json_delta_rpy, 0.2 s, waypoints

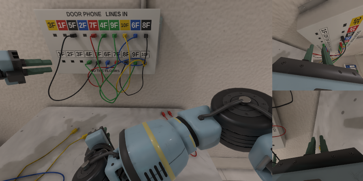R 522 129 848, 88 22 -42, -31 -41 -86, 15. L 655 359 1063, 75 -65 -16, -24 -49 84, 28. Base. Head 2 31. Camera 241 2 1208, 86 3 -51, 3 -100 0

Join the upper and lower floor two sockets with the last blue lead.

{"right": {"position": {"x": -0.3, "y": 1.0, "z": 0.1}, "rotation": {"roll": -0.1, "pitch": 0.0, "yaw": 0.0}}, "left": {"position": {"x": -0.6, "y": 1.3, "z": -0.1}, "rotation": {"roll": -0.1, "pitch": 0.0, "yaw": 0.0}}, "base": {"forward": -9.1, "left": 22.3, "turn_left": -0.4}}
